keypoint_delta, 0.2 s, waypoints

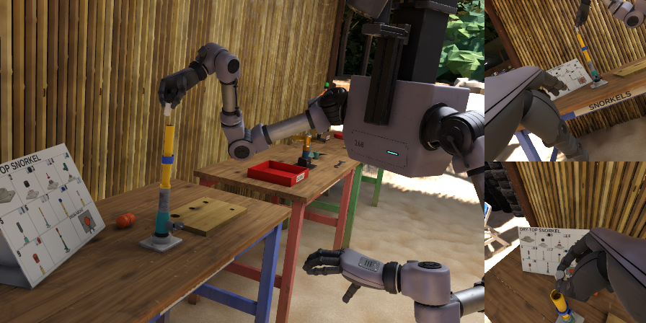R -202 154 1324, -5 77 -63, -98 10 20, 4, tips 14 32 124, 21 57 126, 5 45 62, -12 43 55, -28 40 50. L 252 466 939, -50 75 44, 75 62 -21, 96, tips 15 12 123, 26 -105 124, 5 -106 125, -16 -106 122, -40 -102 103. Base. Camera 587, 2 22 97, 99 -11 0

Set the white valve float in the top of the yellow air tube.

R504505488508498499516498495t503514496i499485494m500500500r500500500l500500500 L500500500 B500500500
